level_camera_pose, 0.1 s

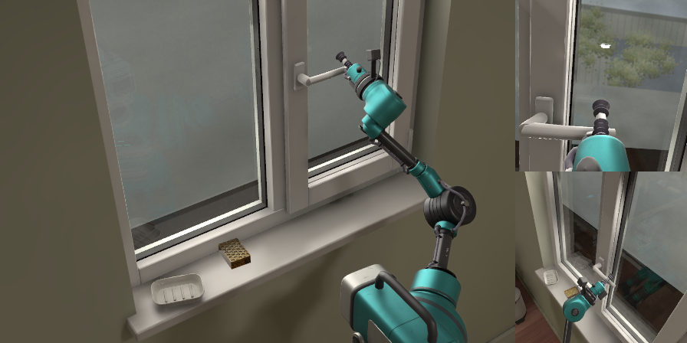R 167 675 1530, -51 -34 79, 85 -32 41, 40. Camera 1152, -2 55 84, 100 4 0
R542669633449466579585468541040

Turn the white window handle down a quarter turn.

R539671638449466579585468541040
